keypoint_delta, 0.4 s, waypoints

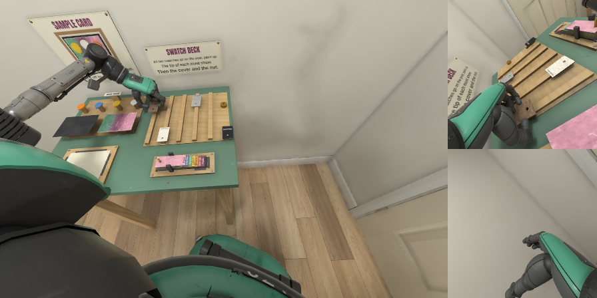R 285 -11 270, -48 4 88, 87 -11 48, 96, tips 15 -12 123, 21 106 124, 4 106 125, -13 107 122, -28 104 102. L -301 419 497, 0 100 1, -100 0 -4, 19, tips 17 -23 107, 17 -69 108, 6 -44 70, -10 -40 62, -21 -40 56. Base. Head 23 47. Camera 1245, -5 82 56, 100 6 0

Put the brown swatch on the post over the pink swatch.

R500500500i500500500r500500500 L524462450513501506482501490t500496499i501505498m500500496r500500497l500499498 B500500500
